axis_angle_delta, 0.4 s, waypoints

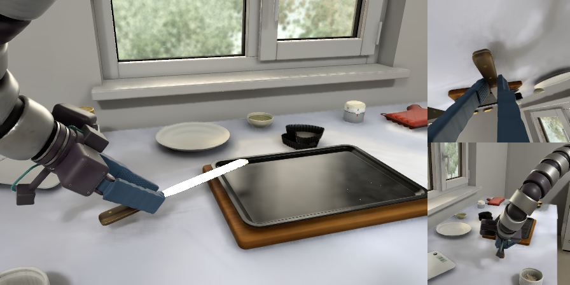R 435 408 48, 51 -51 -69, 76 64 9, 22. Camera -72 229 370, 91 11 -39, 12 -99 -1

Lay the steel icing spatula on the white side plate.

position: 7.8 0.0 3.8; rotation: 0.05 0.18 0.98 12.3; gripper: 1.6
